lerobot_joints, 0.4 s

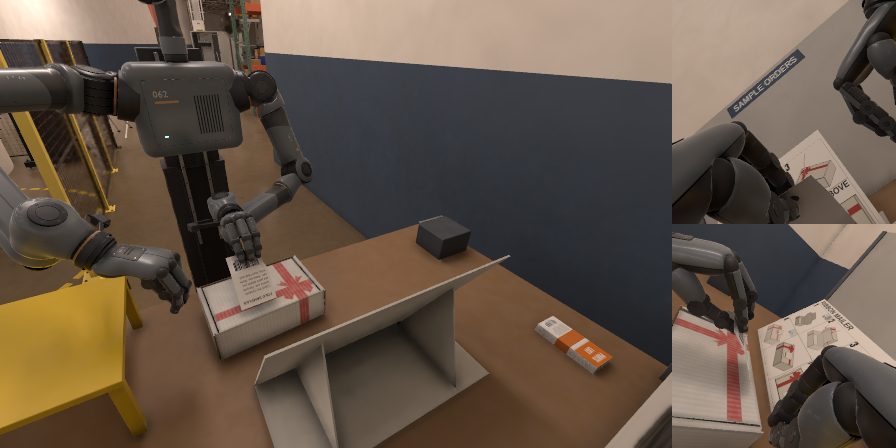R joints 83 69 -114 89 5 24 78, 623 -149 160, 12 23 -96, 46 85 26, 0, tips 16 39 123, 24 49 124, 6 50 124, -13 51 121. L joints 17 21 -58 95 -71 -61 97, 573 -11 168, 84 0 -55, -55 -2 -84, 0, tips 17 -40 123, 24 -51 125, 6 -52 125, -13 -48 120. Torso joints 674. Base. Camera 1132 -127 563, -74 46 -50, 52 86 2
{"right_j1.pos": 83.1, "right_j2.pos": 68.5, "right_j3.pos": -113.5, "right_j4.pos": 89.3, "right_j5.pos": 5.2, "right_j6.pos": 24.3, "right_j7.pos": 77.9, "right_grip.pos": 0, "right_thumb_x.pos": 15.6, "right_thumb_y.pos": 38.7, "right_thumb_z.pos": 123.3, "right_index_x.pos": 23.7, "right_index_y.pos": 49.4, "right_index_z.pos": 124.5, "right_middle_x.pos": 5.6, "right_middle_y.pos": 49.8, "right_middle_z.pos": 124.3, "right_ring_x.pos": -12.9, "right_ring_y.pos": 51.1, "right_ring_z.pos": 121.1, "left_j1.pos": 17.3, "left_j2.pos": 21.0, "left_j3.pos": -57.7, "left_j4.pos": 95.3, "left_j5.pos": -70.7, "left_j6.pos": -61.2, "left_j7.pos": 97.2, "left_grip.pos": 0, "left_thumb_x.pos": 16.8, "left_thumb_y.pos": -39.7, "left_thumb_z.pos": 123.3, "left_index_x.pos": 23.8, "left_index_y.pos": -51.2, "left_index_z.pos": 124.8, "left_middle_x.pos": 5.6, "left_middle_y.pos": -52.2, "left_middle_z.pos": 124.7, "left_ring_x.pos": -12.6, "left_ring_y.pos": -47.6, "left_ring_z.pos": 120.4, "t1.pos": 674.2, "forward.pos": 0.0, "left.pos": 0.0, "turn_left.pos": 0.0}

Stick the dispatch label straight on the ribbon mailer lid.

{"right_j1.pos": 83.1, "right_j2.pos": 68.6, "right_j3.pos": -113.5, "right_j4.pos": 89.4, "right_j5.pos": 5.2, "right_j6.pos": 24.2, "right_j7.pos": 77.9, "right_grip.pos": 0, "right_thumb_x.pos": 15.9, "right_thumb_y.pos": 41.7, "right_thumb_z.pos": 122.4, "right_index_x.pos": 23.7, "right_index_y.pos": 52.2, "right_index_z.pos": 124.4, "right_middle_x.pos": 5.6, "right_middle_y.pos": 49.1, "right_middle_z.pos": 124.1, "right_ring_x.pos": -13.4, "right_ring_y.pos": 51.0, "right_ring_z.pos": 121.1, "left_j1.pos": 17.1, "left_j2.pos": 21.3, "left_j3.pos": -57.6, "left_j4.pos": 95.9, "left_j5.pos": -70.5, "left_j6.pos": -61.1, "left_j7.pos": 96.8, "left_grip.pos": 0, "left_thumb_x.pos": 18.8, "left_thumb_y.pos": -54.2, "left_thumb_z.pos": 117.9, "left_index_x.pos": 22.8, "left_index_y.pos": -41.4, "left_index_z.pos": 120.8, "left_middle_x.pos": 5.6, "left_middle_y.pos": -46.5, "left_middle_z.pos": 121.9, "left_ring_x.pos": -13.0, "left_ring_y.pos": -47.8, "left_ring_z.pos": 119.7, "t1.pos": 674.2, "forward.pos": 0.0, "left.pos": 0.0, "turn_left.pos": 0.0}
